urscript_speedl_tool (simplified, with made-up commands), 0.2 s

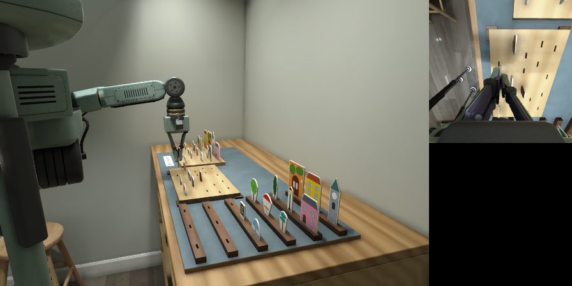R -136 264 925, 0 100 -1, 96 0 27, 2. Base. Camera 369, 0 23 97, 100 1 0

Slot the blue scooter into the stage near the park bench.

speedl(in_tool([0.032, -0.015, 0.072, 0.00, 0.00, 0.00]), a=5)
rq_move(255)
set_base([0.000, 0.000, 0.00])
